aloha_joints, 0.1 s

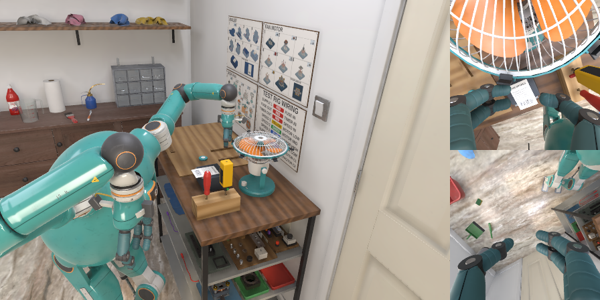R joints 142 103 -82 110 121 -115 -56, 361 -362 331, 1 0 -100, -17 99 -1, 36, tips 0 -27 145, 12 26 147, -12 26 146. L joints 118 124 -76 124 -65 101 -47, 311 428 226, 0 1 -100, 23 -97 -1, 40, tips 0 29 129, 12 -28 131, -12 -28 130. Torso joints 415. Base. Camera 675 -779 821, -26 86 -44, 95 31 3
[2.068, 2.165, -1.320, 2.170, -1.137, 1.771, -0.828, 0.32, 0.000, 0.029, 0.129, 0.012, -0.028, 0.131, -0.012, -0.028, 0.130, 2.483, 1.804, -1.425, 1.926, 2.119, -2.002, -0.984, 0.28, 0.000, -0.027, 0.145, 0.012, 0.026, 0.147, -0.012, 0.026, 0.146, 0.415, 0.000, 0.000, 0.000]

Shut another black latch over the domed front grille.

[2.063, 2.151, -1.304, 2.181, -1.127, 1.770, -0.731, 0.32, 0.000, 0.030, 0.130, 0.012, -0.028, 0.130, -0.012, -0.027, 0.131, 2.483, 1.804, -1.425, 1.926, 2.119, -2.002, -0.985, 0.28, 0.000, -0.027, 0.145, 0.012, 0.025, 0.146, -0.012, 0.026, 0.146, 0.415, 0.000, 0.000, 0.000]
